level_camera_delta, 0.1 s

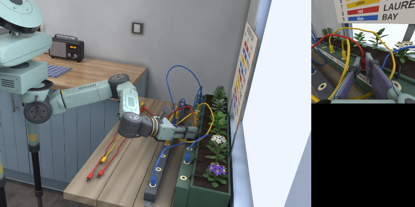R 179 514 954, 90 22 37, 38 0 -92, 12. Base. Camera 628, 4 40 92, 100 -10 0

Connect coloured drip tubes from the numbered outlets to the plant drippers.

R501501500500500502488
